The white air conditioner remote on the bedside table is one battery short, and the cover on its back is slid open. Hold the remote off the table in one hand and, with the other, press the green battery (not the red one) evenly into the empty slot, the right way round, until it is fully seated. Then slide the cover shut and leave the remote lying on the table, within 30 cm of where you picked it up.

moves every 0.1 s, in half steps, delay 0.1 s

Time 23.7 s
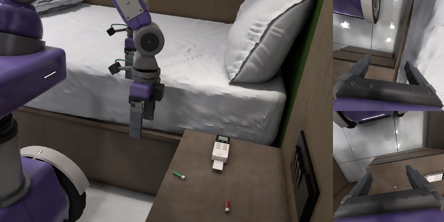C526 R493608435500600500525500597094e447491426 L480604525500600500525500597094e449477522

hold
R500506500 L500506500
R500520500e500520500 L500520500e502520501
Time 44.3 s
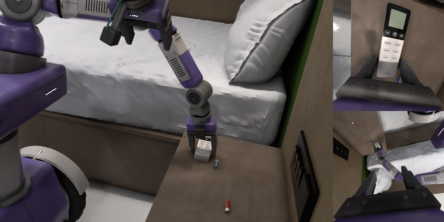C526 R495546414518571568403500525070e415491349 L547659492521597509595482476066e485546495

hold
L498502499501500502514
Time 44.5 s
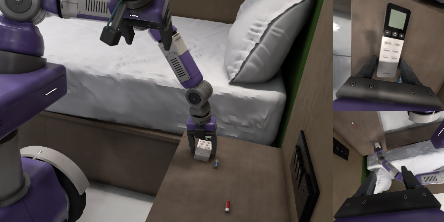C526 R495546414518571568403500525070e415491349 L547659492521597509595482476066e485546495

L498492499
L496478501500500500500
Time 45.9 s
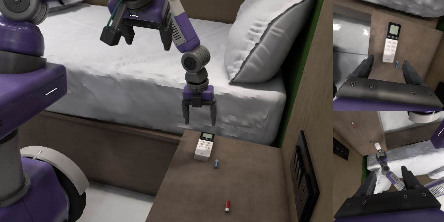C526 R495546414518571568403500525070e415491349 L540632494520597510595482476080e480518498

hold
hold
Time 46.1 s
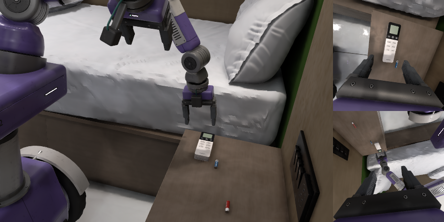C526 R495546414518571568403500525070e415491349 L540632494520597510595482476080e480518498

hold
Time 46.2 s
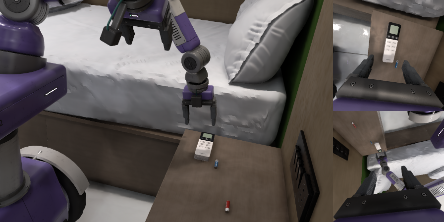C526 R495546414518571568403500525070e415491349 L540632494520597510595482476080e480518498

hold
hold
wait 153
done
